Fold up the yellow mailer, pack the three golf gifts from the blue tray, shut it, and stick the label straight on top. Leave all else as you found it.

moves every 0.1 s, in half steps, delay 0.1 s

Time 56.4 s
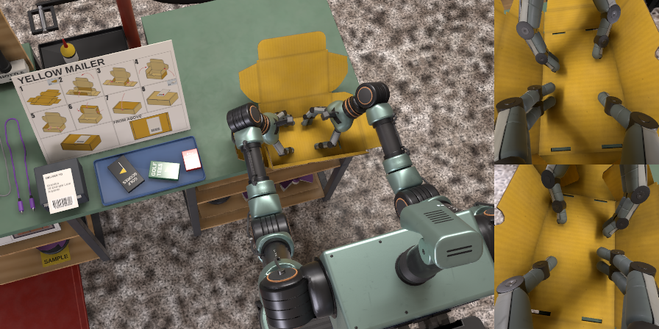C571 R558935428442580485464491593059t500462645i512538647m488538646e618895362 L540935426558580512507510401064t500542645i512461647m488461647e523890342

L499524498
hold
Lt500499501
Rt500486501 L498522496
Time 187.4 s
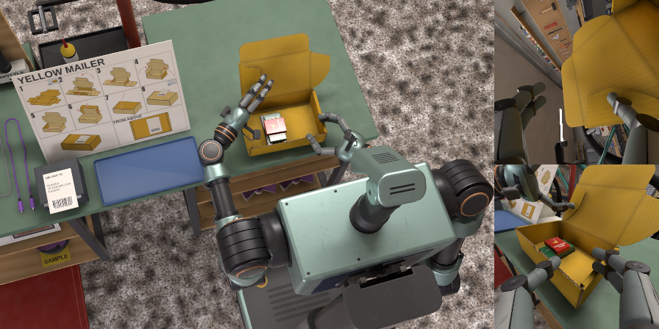C571 R559921427423525559556482581046t500468645i512531647m488531647e623894317 L517897448555492583474593526093t500556646i512446647m488446647e506902323

hold
L504494483486506504500
L504482464474510506500
L500480463468512507500
L492486471467516505500t500502500
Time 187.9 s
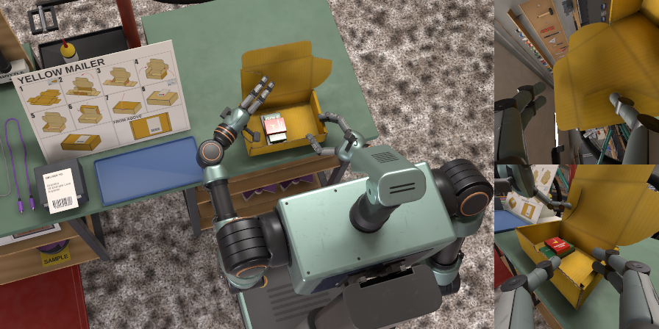C571 R559921427423525559556482581046t500467645i512531647m488531646e623894317 L517895443559503581473595517098t500561645i512446647m488446647e503902319

Rt500495501 L487490479467518503500t500499500
L486492482466518501500t500497500
L484496487469518498500t500495501
L482500492471520497500t500495501
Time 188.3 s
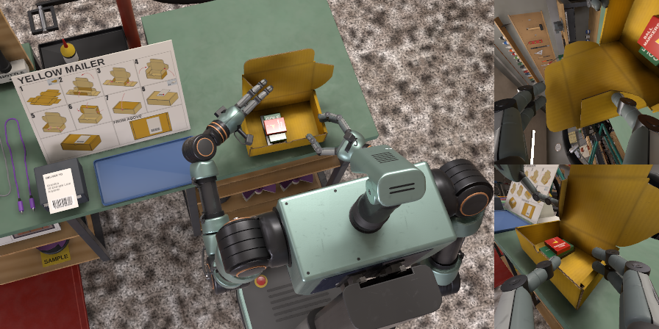C571 R559921427423525559556482581046t500467645i512531647m488531647e623894317 L515893438568522570471596497098t500561645i512446647m488446647e492901323

L481504495470520495500t500496501
L481506497470520495500t500497500
L481506497470520495500
L480504498471520497500
